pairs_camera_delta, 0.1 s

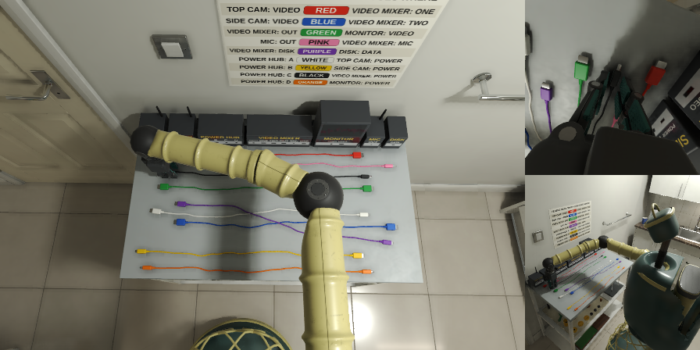R -310 -16 1168, 1 32 95, 2 -95 32, 22. Base. Camera 1119, 0 -33 -94

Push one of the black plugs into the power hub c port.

position x=+0 y=+2 z=+5 | base forward=+0 left=+0 turn_left=+0.0
